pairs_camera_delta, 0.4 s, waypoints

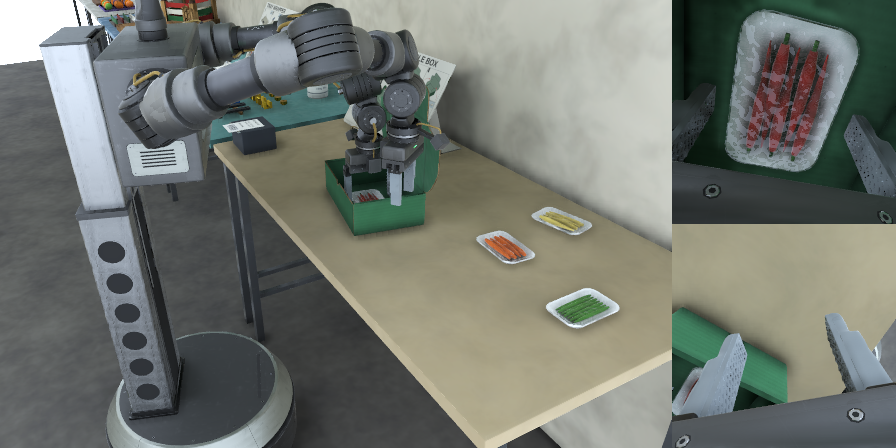R 139 -66 1217, 3 87 49, -46 45 -76, 60. L 85 -77 1478, 4 87 49, 97 -16 21, 97. Base. Camera 1517, -3 -87 -49

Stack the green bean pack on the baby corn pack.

R: position x=+0 y=+0 z=+0 | L: position x=-3 y=-83 z=-46 rotation rx=+0.1 ry=+0.0 rz=+0.0 | base forward=+0 left=+0 turn_left=+0.0
